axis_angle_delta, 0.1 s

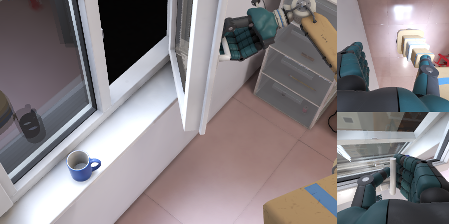R 594 -530 435, 61 70 -37, -26 -27 -93, 2, tips 0 -16 179, 43 12 183, 14 12 183, -14 12 183, -43 12 183. L 287 336 465, -3 1 -100, 0 -100 -1, 156, tips 0 97 180, 43 -93 183, 14 -93 183, -14 -93 183, -43 -93 183. Camera 105 360 1532, 34 -44 -83, -77 -64 2

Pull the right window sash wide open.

right position: -1.0 -1.3 -0.3; rotation: -0.01 0.25 0.97 3.1; gripper: 0.6; thumb: 0.0 -0.1 0.1; index: 0.0 0.1 0.0; middle: 0.0 0.2 0.0; ring: 0.0 0.2 0.0; little: 0.0 0.2 0.0
left position: 0.0 0.1 0.0; rotation: -0.42 0.77 0.48 0.1
